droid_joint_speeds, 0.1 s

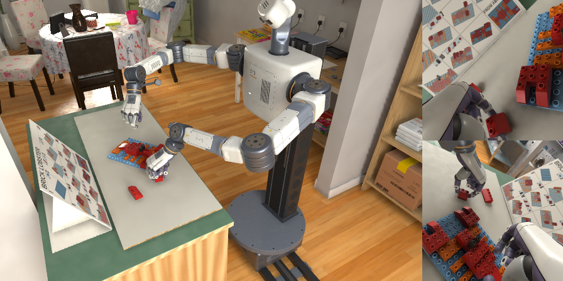R joints 76 66 -76 98 98 -57 -22, 562 -286 126, 0 0 -100, 64 77 0, 21, tips 17 22 107, 17 72 108, 6 44 74, -10 40 66, -21 39 60. L joints 79 16 -96 89 45 -64 70, 596 -41 29, 0 0 -100, -96 27 0, 14, tips 15 -27 124, 16 -68 125, 6 -44 71, -10 -40 62, -21 -39 56. Torso joints 663. Base. Camera 946 871 888, -45 -68 -58, -83 56 -1

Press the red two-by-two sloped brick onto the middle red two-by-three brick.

[0.00, 0.00, 0.00, 0.00, 0.00, 0.00, 0.00, 0.78, 0.000, 0.000, 0.000, 0.000, 0.000, 0.000, 0.000, 0.000, 0.000, 0.000, 0.000, 0.000, 0.000, 0.000, 0.000, 0.16, 0.04, 0.13, 0.12, 0.19, -0.17, -0.08, 1.00, 0.000, 0.000, 0.000, 0.000, 0.000, 0.000, 0.000, 0.000, 0.000, 0.000, 0.000, 0.000, 0.000, 0.000, 0.000, 0.000, 0.000, 0.000, 0.00]
